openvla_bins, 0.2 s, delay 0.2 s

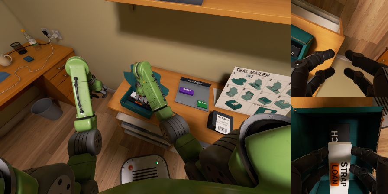R -15 10 734, 0 57 82, -46 73 -50, 35, tips 18 -25 146, 18 26 146, -18 25 146, -18 -26 146. L -281 -18 668, -1 41 91, -100 3 -2, 17, tips 18 16 147, 18 -16 146, -18 -16 147, -18 16 146. Base. Camera 1475, 0 -56 -83

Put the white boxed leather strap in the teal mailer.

129 136 139 129 127 127 40 128 128 128 128 128 128 128 128 128 128 128 128 128 128 128 128 128 128 34 128 128 128 128 128 128 128 128 128 128 128 128 128 128 128
